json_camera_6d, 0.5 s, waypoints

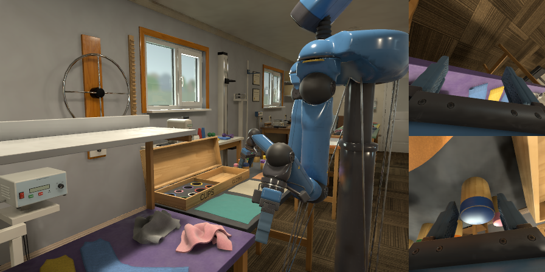R 259 192 1739, -20 90 38, -81 7 -59, 68. L 151 265 719, -27 94 -21, -18 -26 -95, 94. Base. Camera 441, -1 -99 -12
{"right": {"position": [0.259, 0.192, 1.739], "rotation": [0.557, 0.426, -0.713, -0.806, 0.071, -0.588], "gripper": 0.068}, "left": {"position": [0.151, 0.265, 0.719], "rotation": [0.944, 0.222, -0.245, -0.184, -0.264, -0.947], "gripper": 0.094}, "base": [0.000, 0.000, 0.000]}

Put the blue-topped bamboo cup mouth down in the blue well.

{"right": {"position": [0.259, 0.191, 1.740], "rotation": [0.557, 0.427, -0.712, -0.806, 0.071, -0.588], "gripper": 0.053}, "left": {"position": [0.151, 0.264, 0.719], "rotation": [0.944, 0.227, -0.239, -0.179, -0.255, -0.950], "gripper": 0.094}, "base": [0.000, 0.000, 0.000]}
